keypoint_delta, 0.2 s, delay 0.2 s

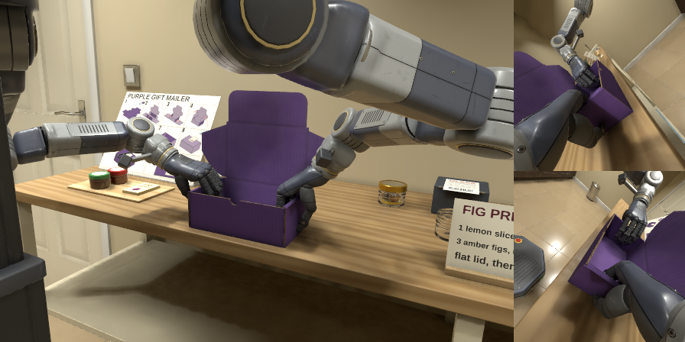R 87 307 772, 4 100 -2, -89 4 46, 4, tips 15 39 121, 21 58 124, 5 60 123, -13 59 121, -27 62 109. L -115 300 871, 36 93 2, -85 32 42, 4, tips 14 -40 120, 20 -59 123, 4 -60 124, -13 -62 122, -28 -68 109. Base. Camera 329, 0 23 97, 100 -2 0

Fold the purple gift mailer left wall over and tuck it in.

R510501523497499502506499498t503520491i499487496m500495499r500497499l500499500 L512502527506497494498499498t504479491i500511496m500504498r500505499l501503500 B500500500
